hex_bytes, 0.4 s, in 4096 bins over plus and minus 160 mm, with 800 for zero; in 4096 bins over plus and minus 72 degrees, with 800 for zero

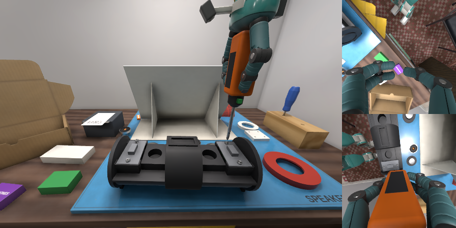R 135 31 242, 2 100 1, 10 -1 100, 35, tips 0 -29 145, 12 23 146, -12 24 146. L -286 78 91, 0 100 1, -66 1 -75, 15, tips 0 17 129, 12 -15 131, -12 -15 131. Base. Head -9 23. Camera 1076, 0 39 92, 100 0 0

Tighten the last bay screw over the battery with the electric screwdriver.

8117FA6D0800800800D65800800800800800800800800800800800800800800800E19800800800800800800800800800800800800800800
